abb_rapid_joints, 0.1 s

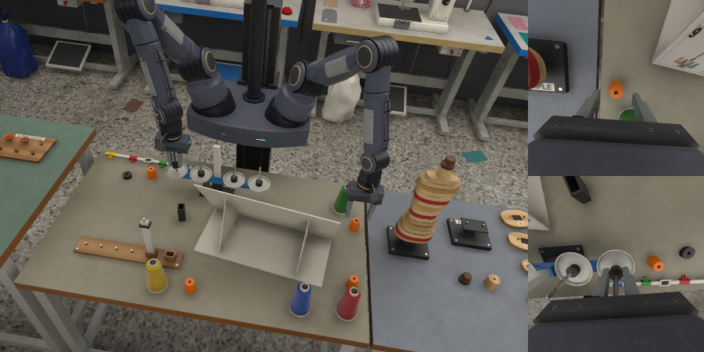R joints 4 33 -2 133 -58 22 -130, 321 -219 111, 0 0 -100, 1 -100 0, 23. L joints 23 39 -20 107 4 17 -42, 396 432 69, 13 0 -99, 0 -100 0, 60. Torso joints 569. Base. Camera 1326 177 1099, -71 -6 -70, -14 99 6
T_ROB_R: MoveAbsJ [4.4,32.7,-1.7,132.9,-58.4,22.3,-130.4], vmax, fine, tool0;
T_ROB_R: g_MoveTo 23.0;
T_ROB_L: MoveAbsJ [23.2,39.2,-19.7,106.8,4.4,17.1,-42.4], vmax, fine, tool0;
T_ROB_L: g_MoveTo 59.6;
Set_torso [569.2];
Set_base [0.0,0.0,0.0];

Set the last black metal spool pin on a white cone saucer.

T_ROB_R: MoveAbsJ [3.9,34.2,-2.6,132.9,-60.8,21.1,-129.3], vmax, fine, tool0;
T_ROB_R: g_MoveTo 0.0;
T_ROB_L: MoveAbsJ [23.3,39.1,-19.7,106.9,4.4,17.1,-42.4], vmax, fine, tool0;
Set_base [0.2,0.2,0.0];
